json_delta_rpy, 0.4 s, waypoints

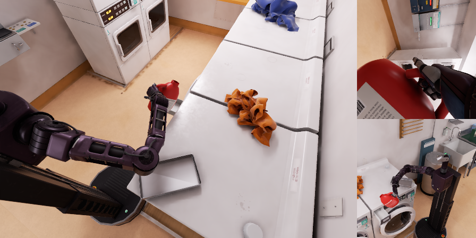R 538 -247 140, 70 7 -71, 10 98 19, 0, tips 56 80 65, 18 35 58, 5 32 49, -10 30 50, -24 40 64. Camera 65 -646 805, 48 27 -84, 47 -88 -2

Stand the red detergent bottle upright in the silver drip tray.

{"arm": {"position": {"x": 4.2, "y": 42.6, "z": -43.9}, "rotation": {"roll": 4.7, "pitch": 11.3, "yaw": 0.5}, "thumb": {"thumb_x": -2.6, "thumb_y": 0.3, "thumb_z": 1.8}, "index": {"index_x": 0.0, "index_y": 0.0, "index_z": -3.0}, "middle": {"middle_x": 0.0, "middle_y": 1.0, "middle_z": -3.0}, "ring": {"ring_x": 0.0, "ring_y": 0.8, "ring_z": -3.4}, "little": {"little_x": 0.0, "little_y": -0.8, "little_z": -1.6}}}
